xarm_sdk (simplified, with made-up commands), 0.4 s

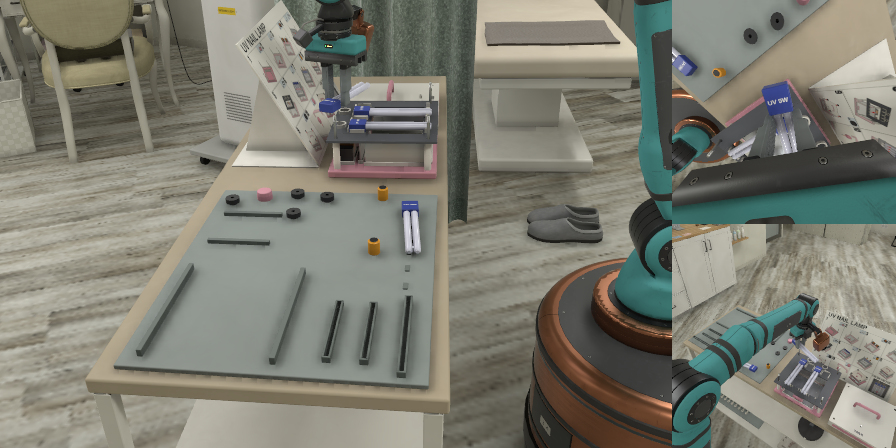R 673 261 167, 0 2 -100, 100 4 0, 24. Camera -35 1363 610, 48 -73 -48, -85 -53 -5
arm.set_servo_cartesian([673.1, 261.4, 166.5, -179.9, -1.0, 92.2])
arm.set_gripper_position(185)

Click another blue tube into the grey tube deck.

arm.set_servo_cartesian([677.8, 166.1, 165.0, -180.0, -0.2, 50.5])
arm.set_gripper_position(0)
